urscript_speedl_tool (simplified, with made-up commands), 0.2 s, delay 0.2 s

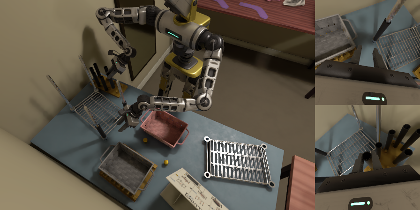R -329 804 787, -73 62 -30, -38 1 93, 24. L -217 828 433, -65 72 -23, -34 0 94, 33. Base. Camera 986, -2 82 57, 100 2 0

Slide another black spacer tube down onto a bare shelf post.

right: speedl(in_tool([0.210, 0.021, -0.117, 0.05, -0.20, 0.30]), a=5)
right: rq_move(209)
left: speedl(in_tool([0.000, 0.000, 0.000, 0.00, 0.00, 0.00]), a=5)
left: rq_move(179)
set_base([0.000, 0.000, 0.00])
